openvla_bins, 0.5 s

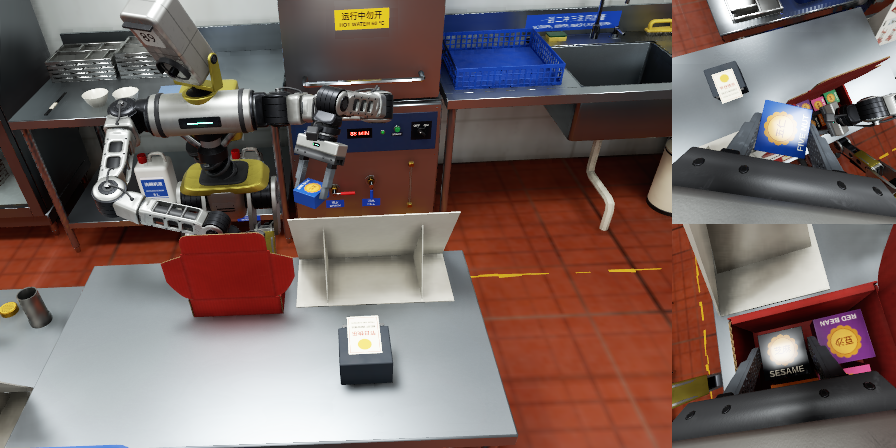R -193 142 1510, 54 66 52, 1 62 -79, 63. L -57 -79 1275, -23 95 21, -84 -31 45, 59. Base. Camera 1867, -5 -79 -61

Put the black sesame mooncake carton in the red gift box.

96 69 97 123 132 132 147 76 132 160 130 159 152 115 128 128 128
